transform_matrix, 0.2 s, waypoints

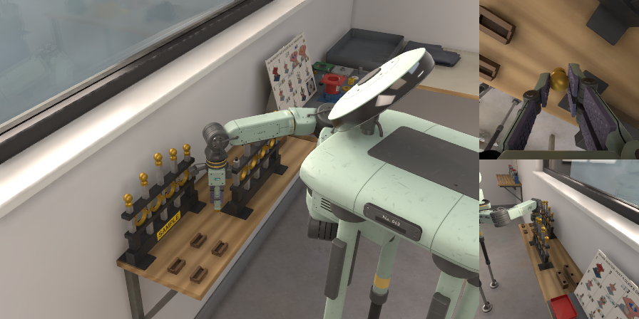R 633 21 83, 0 1 -100, 73 -68 0, 23. Base. Camera -304 933 1096, 57 -62 -55, -74 -68 0
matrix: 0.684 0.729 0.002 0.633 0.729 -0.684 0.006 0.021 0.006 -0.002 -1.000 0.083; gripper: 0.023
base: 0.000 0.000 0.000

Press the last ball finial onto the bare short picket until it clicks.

matrix: 0.576 0.817 -0.005 0.635 0.817 -0.576 0.000 0.022 -0.003 -0.004 -1.000 0.119; gripper: 0.001
